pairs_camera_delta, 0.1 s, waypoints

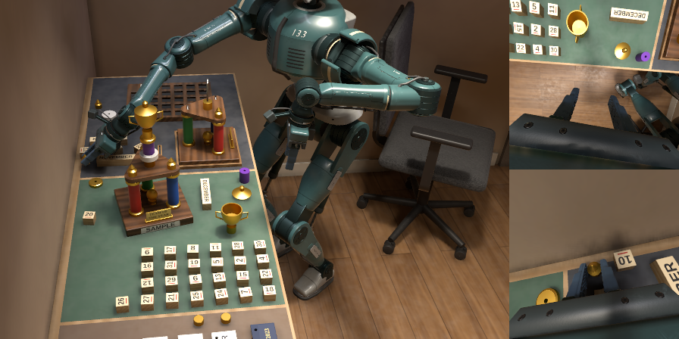R -526 -34 1957, -73 59 33, -13 -60 79, 24. L 95 -30 1701, -18 79 59, 2 -60 80, 54. Base. Camera 1202, 4 -80 -60

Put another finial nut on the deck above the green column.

R: position x=+6 y=-31 z=-17 rotation rx=+0.6 ry=-3.8 rz=-2.8 grip=-24 | L: position x=+0 y=-1 z=+0 rotation rx=+0.1 ry=-0.9 rz=+0.3 | base forward=+0 left=+0 turn_left=+0.0
